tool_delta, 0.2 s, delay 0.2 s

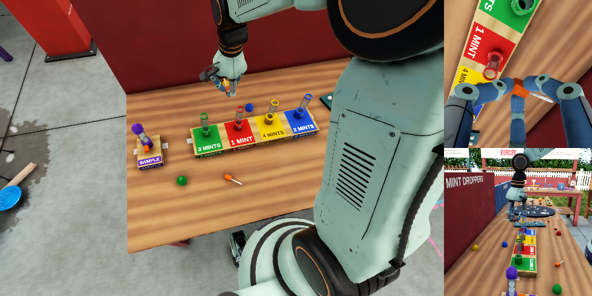R 20 471 463, -1 100 8, -21 -8 97, 14, tips 0 -14 145, 14 8 145, -13 7 145. Base. Head -14 62. Camera 685, 0 88 47, 100 0 0

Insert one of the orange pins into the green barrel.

R552402514500500499487t500509496i487493493m513493493 B500500500 E501500
